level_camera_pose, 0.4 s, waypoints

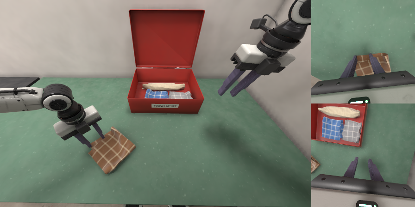R 276 268 323, -10 98 17, 99 10 -1, 40. L -270 464 224, 0 100 0, 73 0 69, 48. Base. Head 0 46. Camera 1281, 0 72 70, 100 0 0
R569567331490598517599510499040 L433616306500600500573500569048 B500500500 E500500

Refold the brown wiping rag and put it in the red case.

L433618306500600500573500569045
